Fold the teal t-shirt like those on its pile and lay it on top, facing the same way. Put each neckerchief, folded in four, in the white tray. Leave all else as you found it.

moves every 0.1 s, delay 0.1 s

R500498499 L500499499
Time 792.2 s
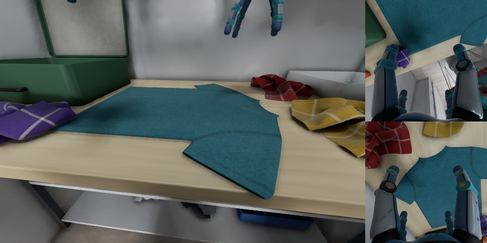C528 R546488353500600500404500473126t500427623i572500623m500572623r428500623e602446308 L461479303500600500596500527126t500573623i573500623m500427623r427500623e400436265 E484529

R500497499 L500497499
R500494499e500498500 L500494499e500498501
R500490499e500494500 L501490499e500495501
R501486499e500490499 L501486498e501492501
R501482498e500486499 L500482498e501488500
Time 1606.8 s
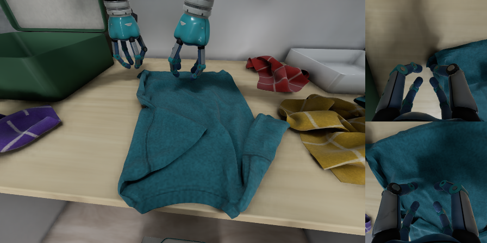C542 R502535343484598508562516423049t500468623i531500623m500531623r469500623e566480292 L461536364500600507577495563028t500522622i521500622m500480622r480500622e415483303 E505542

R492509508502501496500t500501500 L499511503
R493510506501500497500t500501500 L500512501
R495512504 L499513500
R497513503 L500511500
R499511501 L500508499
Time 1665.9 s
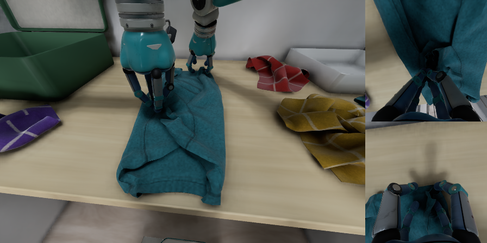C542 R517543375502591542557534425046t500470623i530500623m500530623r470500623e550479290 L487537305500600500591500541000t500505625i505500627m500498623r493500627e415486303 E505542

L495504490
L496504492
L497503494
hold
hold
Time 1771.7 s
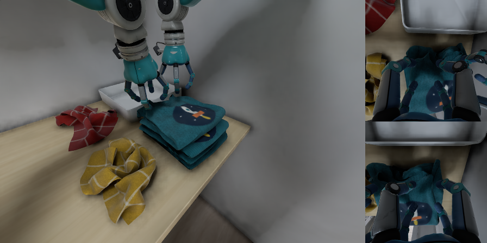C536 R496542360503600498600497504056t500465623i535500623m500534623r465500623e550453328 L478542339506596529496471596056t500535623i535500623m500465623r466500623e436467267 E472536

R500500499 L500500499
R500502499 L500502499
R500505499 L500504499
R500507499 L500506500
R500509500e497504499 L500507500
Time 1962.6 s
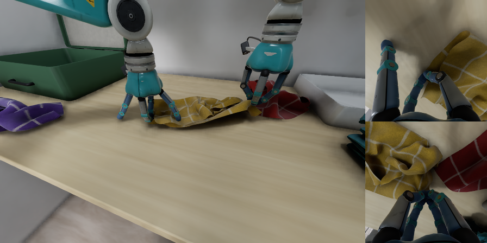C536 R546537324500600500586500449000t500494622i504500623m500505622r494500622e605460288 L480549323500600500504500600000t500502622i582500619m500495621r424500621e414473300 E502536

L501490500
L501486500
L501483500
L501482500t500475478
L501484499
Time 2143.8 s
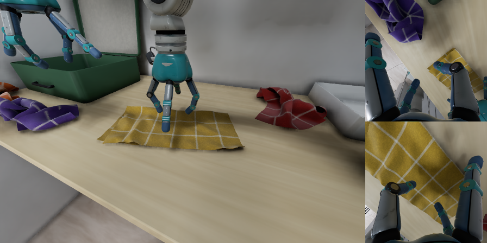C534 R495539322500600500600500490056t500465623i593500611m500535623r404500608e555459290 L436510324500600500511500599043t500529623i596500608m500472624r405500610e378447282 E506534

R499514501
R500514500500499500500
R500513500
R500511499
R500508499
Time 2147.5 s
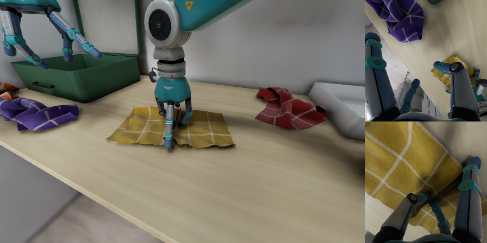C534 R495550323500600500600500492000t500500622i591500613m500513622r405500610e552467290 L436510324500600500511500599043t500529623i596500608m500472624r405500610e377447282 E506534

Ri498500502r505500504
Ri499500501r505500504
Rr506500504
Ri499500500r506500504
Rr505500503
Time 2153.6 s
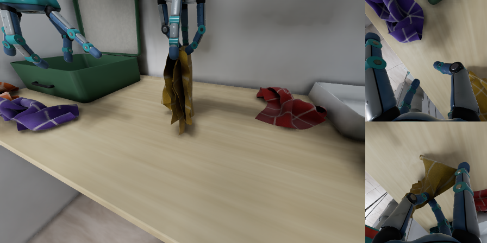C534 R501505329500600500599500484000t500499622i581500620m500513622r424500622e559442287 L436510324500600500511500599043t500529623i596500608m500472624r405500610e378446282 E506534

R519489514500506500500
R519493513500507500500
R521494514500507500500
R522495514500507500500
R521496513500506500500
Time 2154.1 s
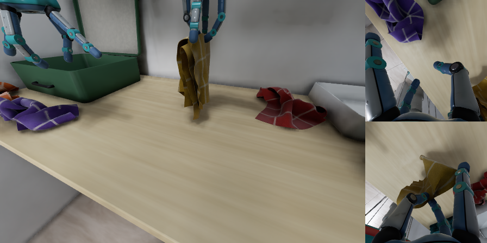C534 R512501337500600499596500472000t500499622i581500620m500513622r424500622e564441287 L436510324500600500511500599043t500529623i596500608m500472624r405500610e378446282 E506534

R520496512501505499500
R516497509501504499500
R511499506500503500500
R506499503500502500500
hold
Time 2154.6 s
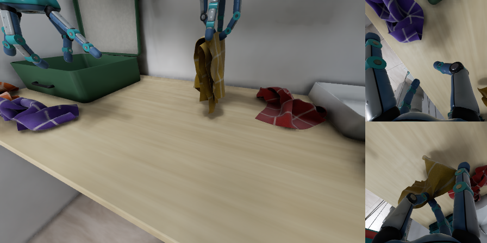C534 R521500342500600500593500464000t500499622i581500620m500513622r424500622e568442288 L436510324500600500511500599043t500529623i596500608m500472624r405500610e378446282 E506534

hold
hold
E499499
E484489
E458470
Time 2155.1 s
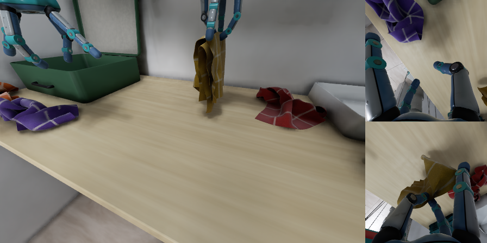C534 R520500343500600500593499464000t500499622i581500620m500513622r424500622e568442288 L435510324500600500511500599043t500529623i596500608m500472624r405500610e377447281 E506534

E433453
E425448
E441459
hold
hold
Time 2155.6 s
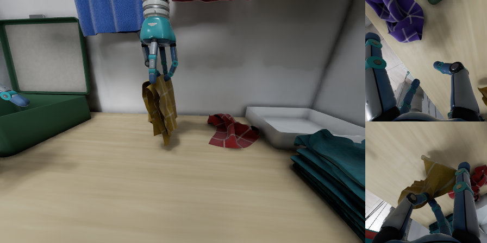C521 R484505342500600500600499495000t500499622i581500620m500513622r424500622e546447304 L409515298500600500479500598043t500529623i596500608m500472624r405500610e367452239 E488521

hold
hold
hold
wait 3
R501498500
R505497503
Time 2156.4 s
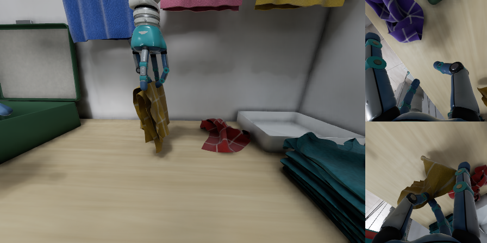C520 R480506341501600500600499498000t500499622i581500620m500513622r424500622e543447306 L407516295500600500476500597043t500529623i596500608m500472624r405500610e367452235 E486520

R510495508
R515493513
R519491517
R524490520m500464470
R527490520
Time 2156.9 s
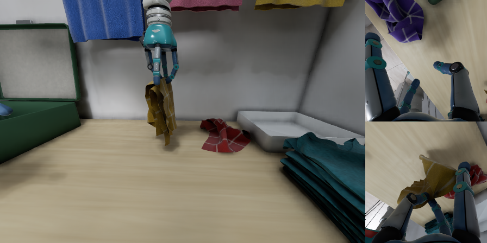C520 R488503348500600500600500498000t500499622i582500620m500513622r424500622e547447307 L407516295500600500476500597043t500529623i596500608m500472624r405500610e367452235 E486520

R528491520
R528492519
R529493517
R530493516
R530494514
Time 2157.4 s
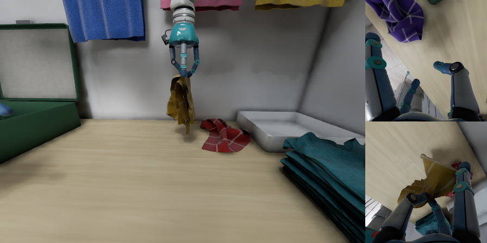C520 R503499359500600500600500498000t500499622i582500620m500513622r424500622e555447309 L407516295500600500476500597043t500529623i596500608m500472624r405500610e367452235 E486520

R530496513
R531497512
R532497511500501500500
R533497510
R533498510500501500500
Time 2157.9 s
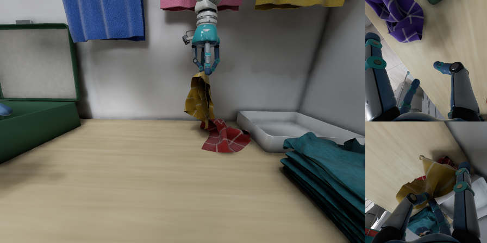C520 R520498366500600500600500497000t500500622i582500620m500513622r424500622e565447310 L407516295500600500476500597043t500529623i596500608m500472624r405500610e367452235 E486520

R534498509
R535498507500501500500e520497499
R535498506500501500500
R534497505500501500500
R534499503500501500500
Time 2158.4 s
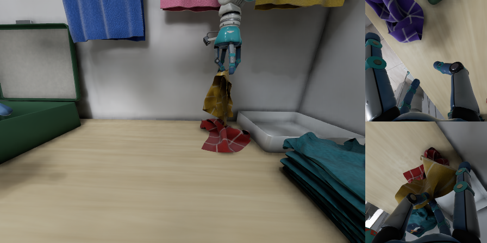C520 R539498371500600500600500495000t500500622i582500619m500513622r424500622e577447310 L407516295500600500476500597043t500529623i596500608m500472624r405500610e367452235 E486520

R534500501
R534501500
R534502499
R532503499
R528503499
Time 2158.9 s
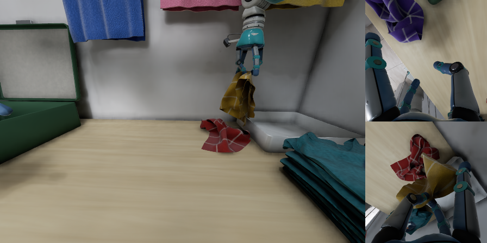C520 R558499372500600500600500495000t500500622i582500619m500513622r424500622e589447307 L407516295500600500476500597043t500529623i596500608m500472624r405500610e367452235 E486520

R522502499
R515501499
R508500499
hold
hold
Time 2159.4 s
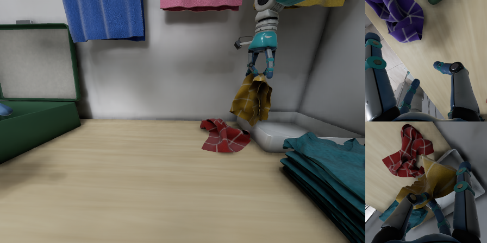C520 R567501372500600500600500495000t500500622i582500619m500513622r424500622e596448305 L407516295500600500476500597043t500529623i596500608m500472624r405500610e367452235 E486520

hold
E498500
E483501
E455503
E426506
E411507
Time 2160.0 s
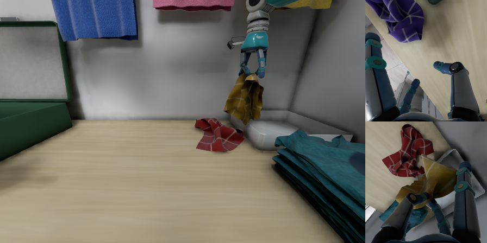C520 R557501376500600499600500502000t500500622i583500619m500513622r424500622e590448312 L402516288500600500470500595043t500529623i596500608m500472624r405500610e366452226 E482520

E418506
E444504
hold
hold
hold
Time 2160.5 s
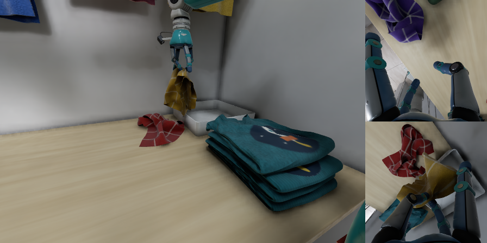C522 R498500386500600500592500538000t500500622i583500619m500513622r424500622e553447339 L386515248500600500437500578043t500529623i596500608m500472624r405500610e376451177 E461522

hold
hold
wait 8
R495499497
R489499494
R483499492
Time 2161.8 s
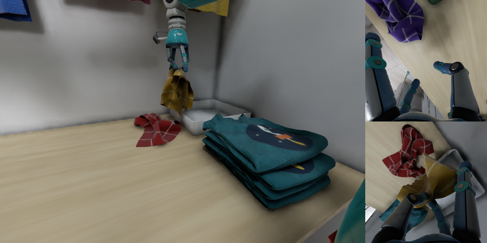C522 R495500386500600500592500539000t500500622i583500619m500513622r424500622e551447339 L386515247500600500436500577043t500529623i596500608m500472624r405500610e376451176 E460522

R479499491
R478500490
R479501491
R482502493
R487504495
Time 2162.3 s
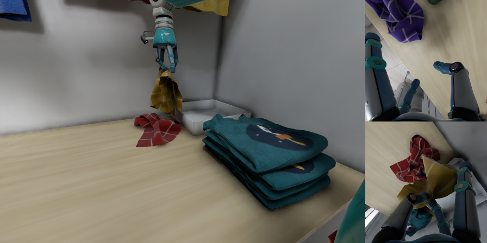C522 R484501381500600500592500539000t500500622i583500619m500513622r424500622e543448338 L386515247500600500436500577043t500529623i596500608m500472624r405500610e376451176 E460522

R491512497
R494519499
R501517501e501505501
R508512504
R517506508
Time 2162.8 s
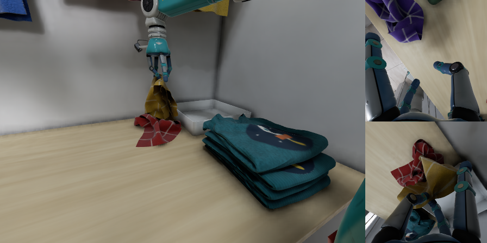C522 R480509380500600499592500539000t500500622i583500619m500513622r424500622e539451338 L386515247500600500436500577043t500529623i596500608m500472624r405500610e376451175 E460522

R524504510
R525502510
R524500509
R523499508
R523499509
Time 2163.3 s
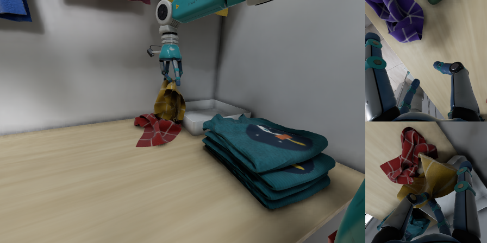C522 R491511386500600500592500539000t500500622i583500619m500513622r424500622e547452340 L386515247500600500436500577043t500529623i596500608m500472624r405500610e376451176 E460522

R523500509
R522501508
R522501508
R522503508
R520504508
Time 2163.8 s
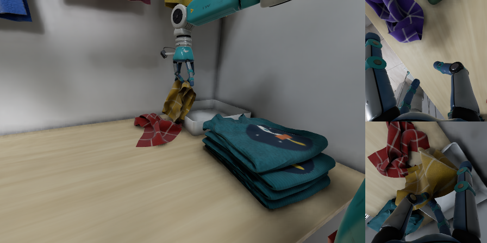C522 R503512391500600500592500539000t500500622i583500619m500513622r424500622e556453341 L386515247500600500436500577043t500529623i596500608m500472624r405500610e376451176 E460522

R517505507
R513504505
R510502503
R506500501
R502499500
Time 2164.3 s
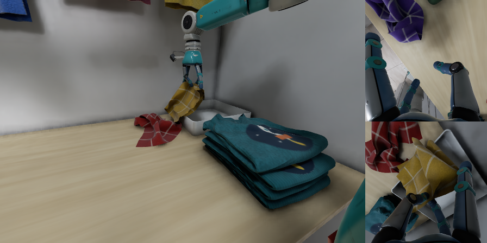C522 R511515394500600499592500539000t500500622i583500619m500513622r424500622e561454341 L386515247500600500436500577043t500529623i596500608m500472624r405500610e376451176 E460522

hold
hold
hold
hold
hold
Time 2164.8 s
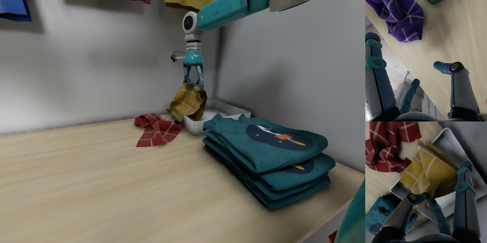C522 R512516394500600499592500539000t500500622i583500619m500513622r424500622e561454341 L386515247500600500436500577043t500529623i596500608m500472624r405500610e376451176 E460522

hold
hold
hold
hold
hold
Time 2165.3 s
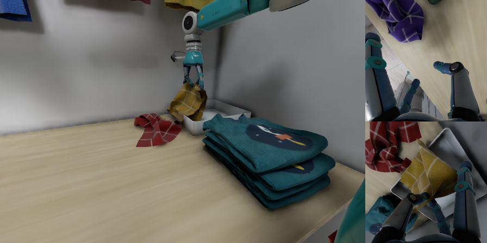C522 R512516394500600499592500539000t500500622i583500619m500513622r424500622e561454341 L386515247500600500436500577043t500529623i596500608m500472624r405500610e376451176 E460522

hold
hold
hold
hold
hold
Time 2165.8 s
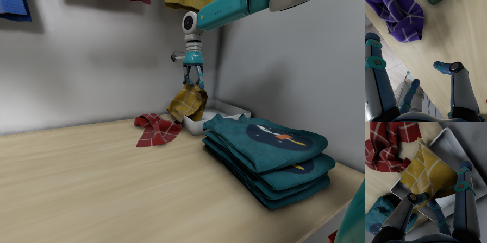C522 R512516394500600500592500539000t500500622i583500619m500513622r424500622e561454341 L386515247500600500436500577043t500529623i596500608m500472624r405500610e376451176 E460522

hold
hold
hold
hold
hold
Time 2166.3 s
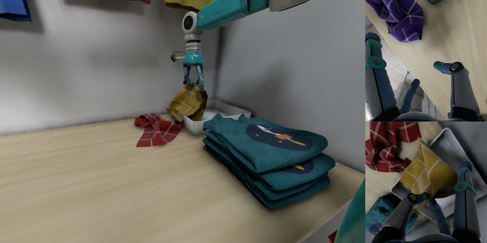C522 R512516394500600499592500539000t500500622i583500619m500513622r424500622e561454341 L386515247500600500436500577043t500529623i596500608m500472624r405500610e376451176 E460522

hold
hold
hold
hold
hold
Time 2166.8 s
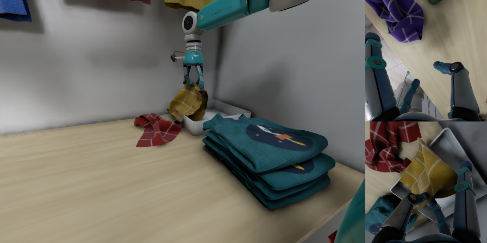C522 R512516394500600499592500539000t500500622i583500619m500513622r424500622e561454341 L386515247500600500436500577043t500529623i596500608m500472624r405500610e376451176 E460522

hold
hold
hold
hold
hold
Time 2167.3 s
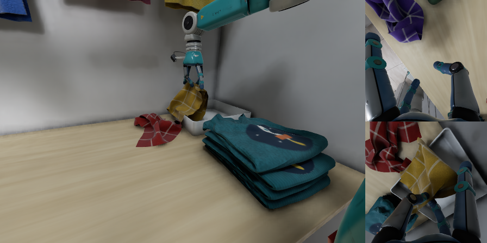C522 R512516394500600500592500539000t500500622i583500619m500513622r424500622e561454341 L386515247500600500436500577043t500529623i596500608m500472624r405500610e376451176 E460522

hold
hold
R504500500
R508501502
R511503504
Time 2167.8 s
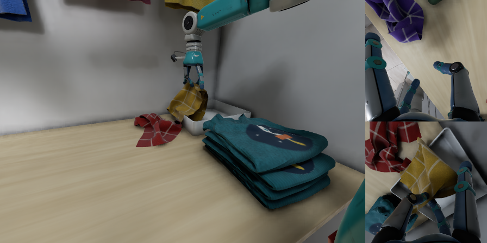C522 R512516395500600500592500539000t500500622i583500619m500513622r424500622e561454341 L386515247500600500436500577043t500529623i596500608m500472624r405500610e376451176 E460522

R514505505
R516507506
R517508506
R516508506
R516509506
